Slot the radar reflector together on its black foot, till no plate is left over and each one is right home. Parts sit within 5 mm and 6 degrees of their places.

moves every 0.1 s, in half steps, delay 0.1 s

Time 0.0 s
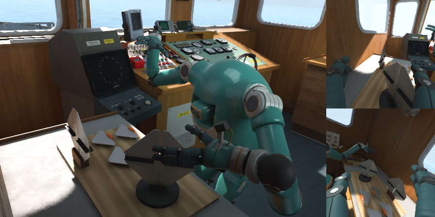C525 R489554533499506400409458498126t500425646i512574647m488574647e491620619 L512581381417507556556499583126t500575645i512426647m488426647e595631387

hold
B500498503
B500493511
B499485521
B499478531
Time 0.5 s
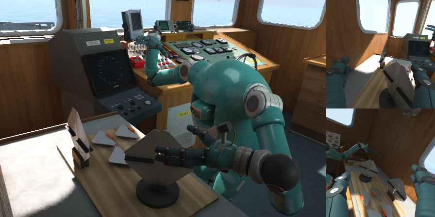C525 R487554532502506400409458496126t500425646i512574647m488574647e487620618 L515582381416507553553499585126t500575645i512426647m488426647e598631390

B499472538
B500469544
B500467547
B500467547
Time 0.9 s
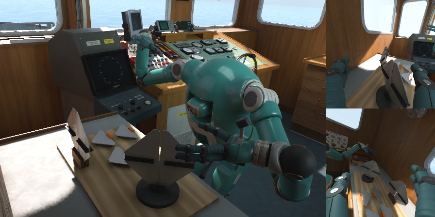C525 R481554532513506401410458486126t500425646i512574647m488574647e474620618 L525581385410507544544499590126t500575645i512426647m488426647e605631401

B499469544
B499472540
B499477533
B500484524
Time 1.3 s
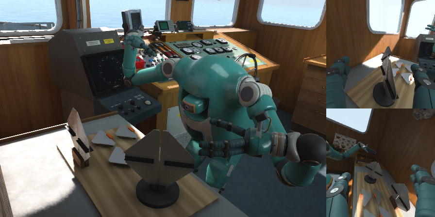C525 R474554531526506403413458474126t500425646i512574647m488574647e455620614 L536581390405507532532499595126t500575645i512426647m488426647e615631417

B500491513
hold
hold
hold
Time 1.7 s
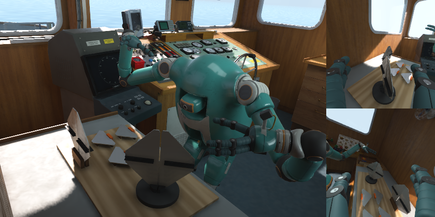C525 R472554530529506404414458471126t500425646i512574647m488574647e448620613 L539581392404507528528499596126t500575645i512426647m488426647e617631423

hold
hold
hold
hold
E500499
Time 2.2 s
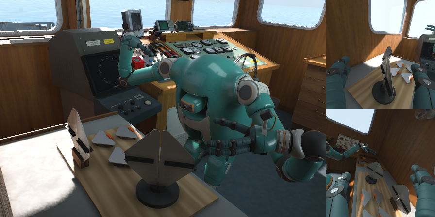C525 R472554530529506404414458471126t500425646i512574647m488574647e449620613 L539581392404507529529499596126t500575645i512426647m488426647e617631422

E502489
E506474
E507465
E506472
hold
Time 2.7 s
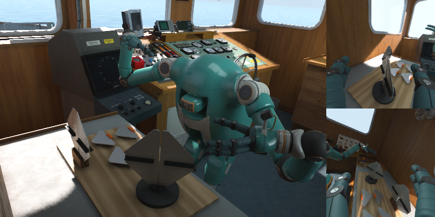C525 R472554530529506404414458471126t500425646i512574647m488574647e449620613 L539581392404507529529499596126t500575645i512426647m488426647e617631423

hold
hold
hold
hold
hold
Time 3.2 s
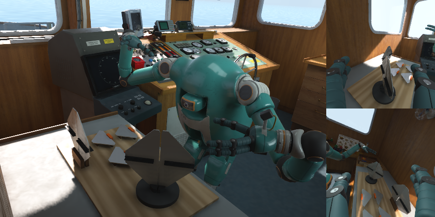C525 R472554530529506404414458471126t500425646i512574647m488574647e449620613 L539581392404507529529499596126t500575645i512426647m488426647e617631423

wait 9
R485510486503500500500t500504500i500496500m500496500
R468520470507498498500t500512500i500488500m500488500
R448530451513498498500
R431538436518498498500t500510499i500489499m500489499
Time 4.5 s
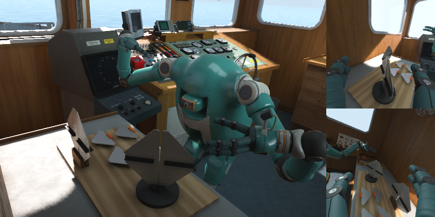C525 R468557525530509405414460469116t500432646i512566647m488566647e448620612 L539581392404507529529499596126t500575645i512426647m488426647e617631423

R420544428523498499500t500507499i500490499m500490499
R417548425525496499500t500506500i500489500m500489500
R416550423528496499500t500506500i500488500m500488500
R417552422531496499500t500506500i500487500m500487500
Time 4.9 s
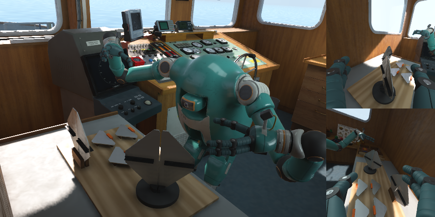C525 R449569508534528410415468459092t500442646i512552647m488552647e441610606 L539581392404507529529499596126t500575645i512426647m488426647e617631422

R420552422532498498500t500507500i500488500m500488500
R420552422531498496500t500508500i500488500m500488500
R418552420530498498500t500509500i500488500m500488500
R420554419528498499500t500509500i500488500m500488500
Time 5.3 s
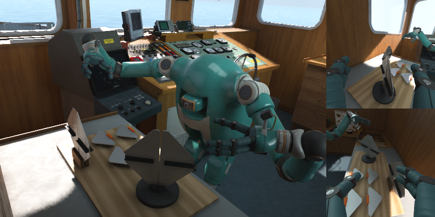C525 R434579493537545418415480451073t500450646i512539647m488539647e435601597 L539581392404507529529499596126t500575645i512426647m488426647e617631422

R425554419528498499500t500509500i500488500m500488500
R431552422525498499500t500509500i500489500m500489500
R443546432520498499500t500512500i500495500m500495500
R456538445514498500500t500512500i500495500m500495500
